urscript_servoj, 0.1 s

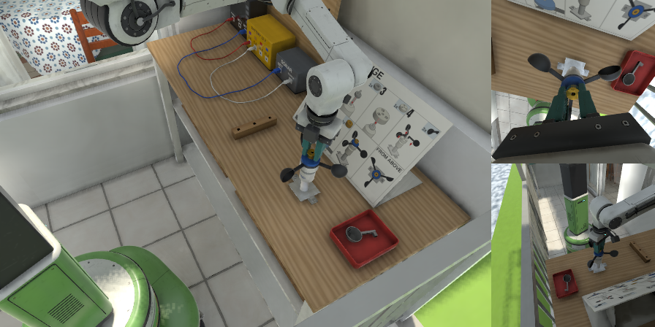R joints 3 87 107 105 -82 -74 65, 567 -344 167, 0 0 -100, 10 -99 0, 23. Torso joints 517. Base. Camera 8 -614 842, 47 42 -77, 67 -74 0
servoj([0.0548, 1.5135, 1.8700, 1.8283, -1.4351, -1.2986, 1.1262])
rq_move(192)
set_torso([0.517])
set_base([0.000, 0.000, 0.0000])

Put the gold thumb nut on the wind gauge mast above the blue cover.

servoj([0.0637, 1.5395, 1.8935, 1.8279, -1.4539, -1.2687, 1.6278])
rq_move(254)
set_base([0.000, 0.000, 0.0001])
